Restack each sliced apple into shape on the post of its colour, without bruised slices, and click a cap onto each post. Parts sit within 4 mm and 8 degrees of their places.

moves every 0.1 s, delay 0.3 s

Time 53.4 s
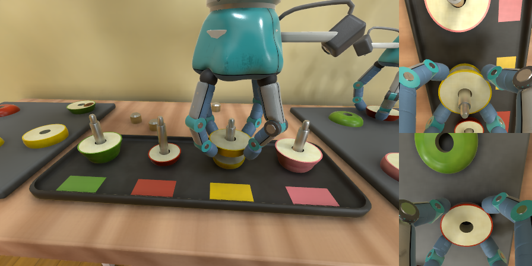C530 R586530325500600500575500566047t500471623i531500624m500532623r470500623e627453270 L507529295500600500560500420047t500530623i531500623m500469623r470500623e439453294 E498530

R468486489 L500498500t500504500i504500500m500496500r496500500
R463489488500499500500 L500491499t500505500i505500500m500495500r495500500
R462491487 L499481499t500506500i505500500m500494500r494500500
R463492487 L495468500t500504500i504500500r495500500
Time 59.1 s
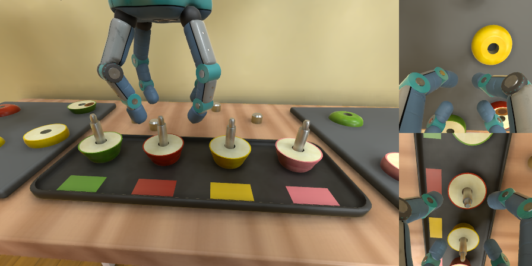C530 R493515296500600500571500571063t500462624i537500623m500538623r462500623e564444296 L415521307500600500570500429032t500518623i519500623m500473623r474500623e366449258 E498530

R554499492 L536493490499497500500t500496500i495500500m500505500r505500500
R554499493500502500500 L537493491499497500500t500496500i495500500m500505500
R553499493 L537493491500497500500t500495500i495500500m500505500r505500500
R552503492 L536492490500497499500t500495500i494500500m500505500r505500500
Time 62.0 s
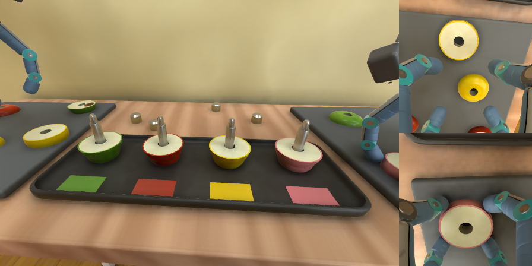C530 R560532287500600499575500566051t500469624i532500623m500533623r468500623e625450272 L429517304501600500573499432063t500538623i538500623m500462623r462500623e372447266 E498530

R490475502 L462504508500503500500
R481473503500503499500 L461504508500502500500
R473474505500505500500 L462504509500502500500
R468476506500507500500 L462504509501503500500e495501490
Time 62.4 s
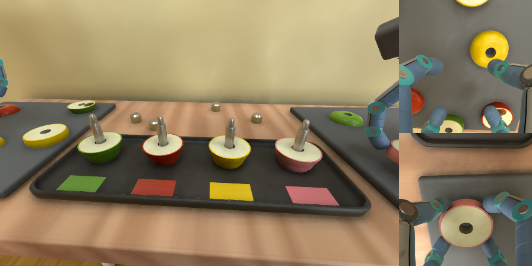C530 R558526287500600500575500567050t500469623i532500623m500532624r468500624e625448271 L412520308500600500571500429063t500538623i538500623m500462623r462500623e365449258 E498530

R467480506500508500500 L463504508501503501500
R469486505500508500500 L468502507500502501500
R473491505501508500500 L473502505500502500500
R480494503501507500500 L481501504500502500500
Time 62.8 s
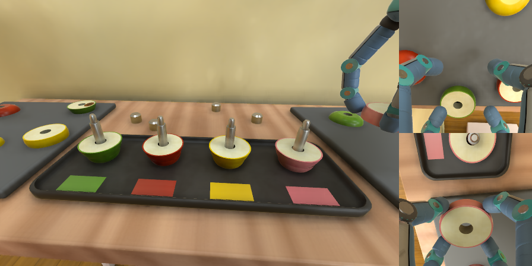C530 R546516290500600500580500560050t500469623i532500623m500532624r468500624e616442276 L396522312501600500568500426063t500538623i538500623m500462623r462500623e362451251 E498530

R488496501500506500500 L488500502
R495498500 L495499501500501500500
hold
hold
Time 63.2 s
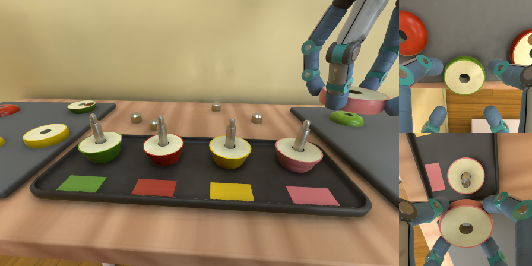C530 R536512292500600500586500551050t500469623i532500623m500532624r468500624e606439283 L385524314500600500566499425063t500538623i538500623m500462623r462500623e360452249 E498530

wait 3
R501499500
hold
hold
R499499499 L500500499
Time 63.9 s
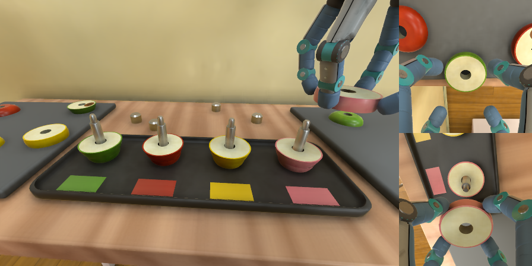C530 R535512292500600500587500549050t500469623i532500623m500532624r468500624e605439284 L384524315500600500565499424063t500538623i538500623m500462623r462500623e360452249 E498530

R494500501 L500507499
R488502502e487498506 L501514499
R486504503 L500518499
R487507502 L500518499
R492509501 L500512499
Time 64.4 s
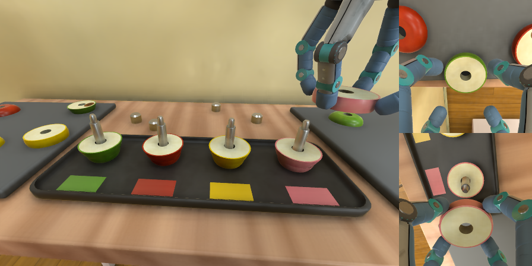C530 R534513292500600500587500549050t500469623i532500623m500532624r468500624e604439285 L384525315500600500565500424063t500538623i538500623m500462623r462500623e360452250 E498530

R497511500 L500506500t500495500i495500500m500504500r505500500
R500512499 Lm500505500
R500513499 L500499499t500495500i495500500m500505500r506500500
R500514499 Lt500494500i494500500m500505500r506500500
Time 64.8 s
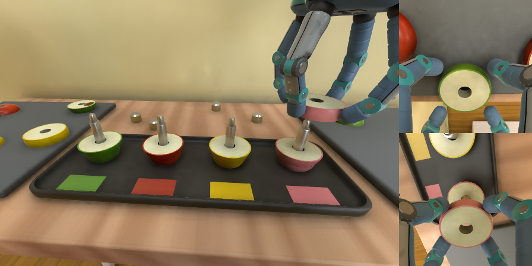C530 R529516294500600499587500549050t500469623i532500623m500532624r468500624e598440288 L385532314500600500565499424063t500538623i538500623m500462623r462500623e360455251 E498530

R500514499 L500498499t500494500i495500500m500505500r506500500
R500513499 L500493499t500499500i499500500m500505500r501500500
R500511499t500502500i497500499m500496499r503500499 L501488499t500497498i495500498m500505498r505500498
R501507499t500501500i499500500m500499500r501500500 L507482497m500504498
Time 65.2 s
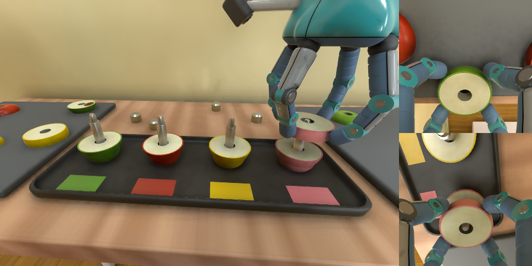C530 R529522294500600500587500549050t500469623i532500623m500532624r468500624e597444290 L385533315500600500565499424052t500532623i533500623m500467623r468500624e360455251 E498530

R500502499t500499500i501500500m500501500r499500500 L516478495t500496499m500503499
R500500499t500498500i502500500m500502500r498500500 L527481493501499500500e504490503
R500498499t500496500i504500500m500504500r496500500 L536487491500498500500
R500491499t500495500i505500500m500505500r495500500 L540491491500498500500
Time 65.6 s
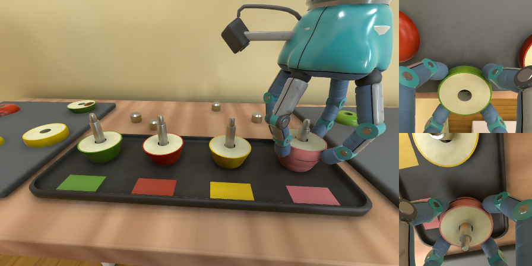C530 R529527294500600500587500549050t500469623i532500623m500532624r468500624e596447291 L386529314500600500565499424050t500531623i532500623m500468623r469500623e360454250 E498530

R501482499t500495500r495500500 L540492490500497500500
R507470499 L541492489500497500500
R517465499t500501500i499500500m500499500r501500500 L541492489499497500500
R533475498500499500500i499500500 L541492490499497499500
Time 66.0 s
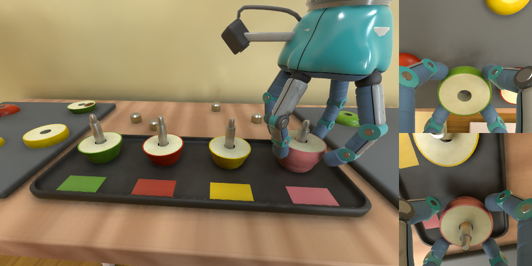C530 R529526294500600500587500549057t500465623i535500623m500536624r465500624e596446291 L400523311500600500567500426050t500531623i532500623m500467623r469500623e362451252 E498530

R546490496500497500500t500501500 L541492490500497499500e514493518
R552500495500496500500 L541492489500497500500
R553506495500495500500e543505464 L541492489500497500500
R552510496500495500500 L541492489500497500500
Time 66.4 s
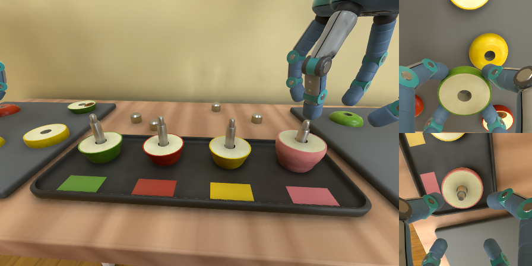C530 R537515293500600500587500550060t500464623i537500623m500537624r463500624e606441284 L418520307500600500570500429050t500531623i532500623m500467623r469500623e367450259 E498530

R551510496500495500500 L541492490500497499500
R552511496500494500500 L541492490500497499500
R551511496500494500500 L540492490500497500500
R548510496500495500500 L535493490500497500500
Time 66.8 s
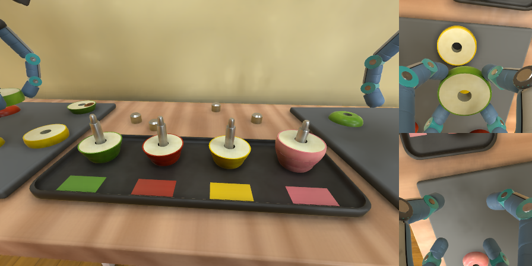C530 R560517292500600500583500556059t500464623i536500623m500536624r464500624e625443268 L436517302500600500574500432050t500531623i532500623m500467623r469500623e375447269 E498530

R544508497500495499500 L530493492500497500500e523493515
R534506498500495499500 L522495494500497500500e518493510
R522504499500496500500 L514497496
R511501499 L506498498500499499500
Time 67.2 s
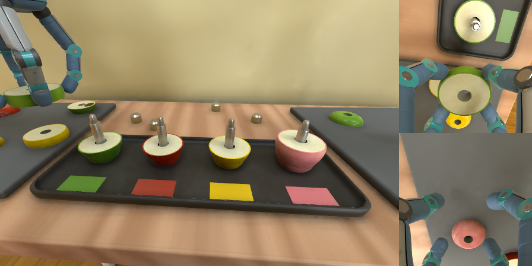C530 R582522290499600500578501562059t500464623i536500623m500536624r464500624e638447248 L452515298500600500577500436050t500531623i532500623m500467623r469500623e385445278 E498530

R503499499 L502498499
hold
hold
hold
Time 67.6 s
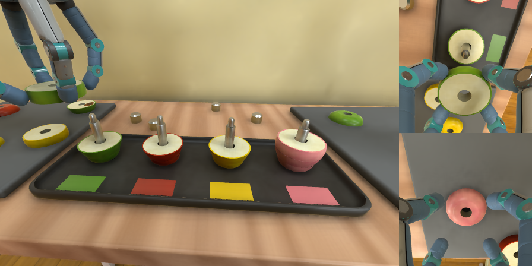C530 R593525289500600500575501567059t500464623i536500623m500536624r464500624e641448239 L459513297500600500578500438050t500531623i532500623m500467623r469500623e391443281 E498530

Lm500505499
hold
R499498500
hold
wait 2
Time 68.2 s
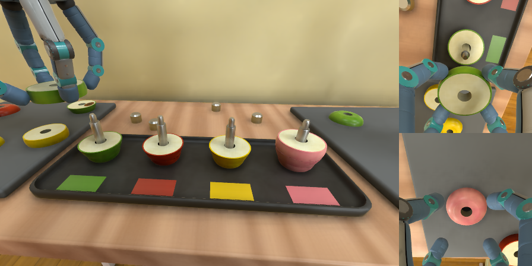C530 R593525289500600500575500566059t500464623i536500623m500536624r464500624e641448240 L460513297501600500579500438050t500531623i532500623m500468623r469500623e391443281 E498530

R500506499 L506500500t500495499i494500499m500506499r507500499
R500512499 L512501501t500495498i493500499m500507498r507500498
R501516499 L515504501
R501516499t500505500i496500500m500495500r505500500 L514507500
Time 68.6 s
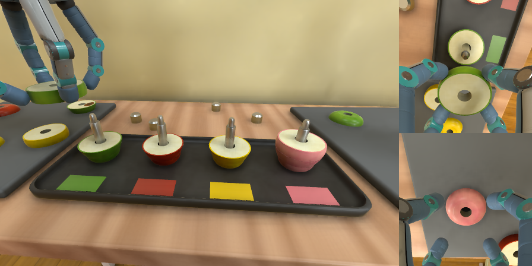C530 R593525290500600500575500566059t500464623i536500623m500536624r464500624e641448240 L460513297501600500579500438050t500531623i532500623m500468623r469500623e391443281 E498530

R500510499i495500500m500494500r506500500 L508510500
R500504500t500506500i495500500m500494500r506500500 L503511500
Rt500506500i495500500m500494500r506500500 L501512499
Rt500506500i495500500m500494500r506500500 L500512499
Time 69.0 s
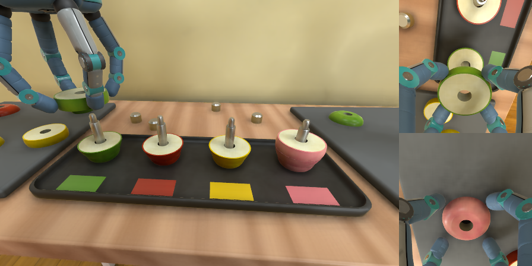C530 R593532289500600500575500567055t500466623i535500623m500534624r466500624e641450242 L466516297500600500579500438049t500530623i532500623m500468623r469500623e396444284 E498530

Rt500506500i495500500m500494500r506500500 L500514499
Rt500502499i497500499m500497499r504500499 L500515499
Rt500505497i492500497m500492497r509500496 L500514499
Rm500491497 L500511500t500496499i495500499m500505499r505500499
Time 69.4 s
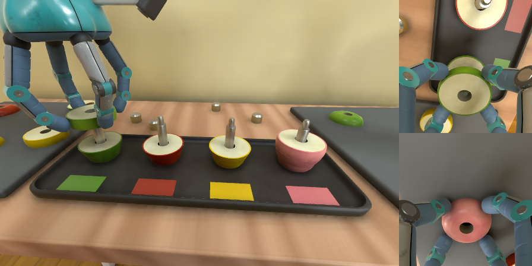C530 R593532290500600500575500566045t500472624i530500624m500530624r471500624e641450243 L466522297501600500579500438049t500530623i531500623m500468623r469500623e398447286 E498530

Rt500505498i493500498m500492498r508500497 L500507499t500499500i498500500m500502500r502500500
Rm500493498 L500502500t500501500i501500500m500499500r499500500
Lt500502500i502500500m500498500r498500500
R500499498 Lt500503500i504500500m500497500r497500500
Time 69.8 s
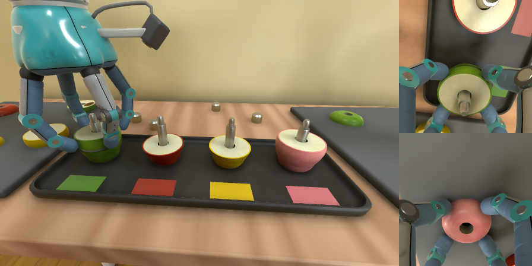C530 R593532290500600500575500566044t500472623i529500623m500529623r472500623e641450243 L466528297501600500579500438049t500530623i532500623m500468623r469500623e398451288 E498530

R500492499 L500495499t500504500i505500500m500496500r496500500
R497483499 L500489499t500505500m500496500r495500500
R483477500 L499480499e500488496
R468476501 L497475500e497482493
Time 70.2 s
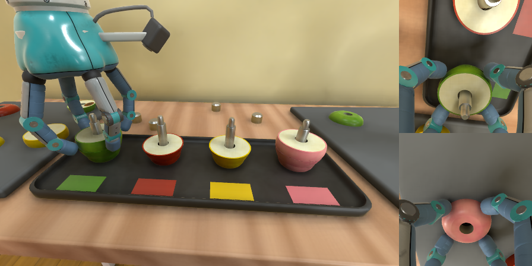C530 R593532289500600500575500566044t500472623i529500623m500529623r472500623e641450243 L466529297501600500579500438053t500533623i534500624m500466623r467500623e398452288 E498530

R456479502500501499500e484490535 L489473503e490485490
R450484501500504500500e477489542 L480475507
R447486501500505500500 L471486510500502500500
R448487501500506500500 L466498511500504501500
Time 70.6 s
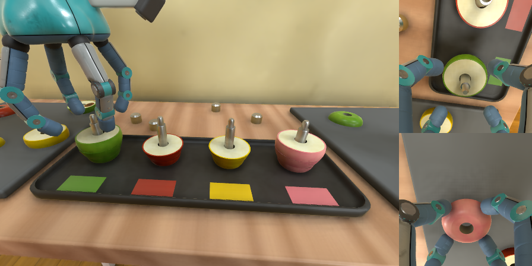C530 R586524290500600500575500566044t500472623i529500623m500529623r472500623e639448246 L465522297500600501579500438061t500537623i537500624m500463623r463500623e397447286 E498530

R448486502500507500500 L465509511500506501500
R448487502500507500500 L468516510500507500500
R450488501500507500500e458489534 L474518508500508500500
R454490501500506500500e459489528 L480516506500508500500
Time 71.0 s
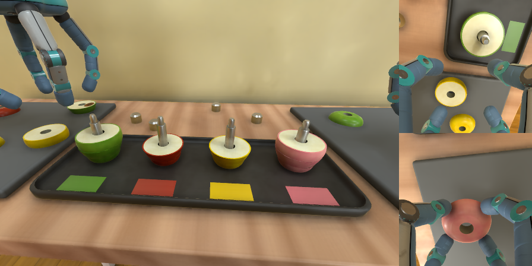C530 R560517291500600500580500560044t500472623i529500623m500529623r472500623e628444265 L452516302500600500576500435062t500538623i538500624m500463623r462500623e388445279 E498530

R466493501500505500500 L486512504501507500500
R478495500500504501500 L491508503501505500500
R489497499500503501500 L496503501
hold
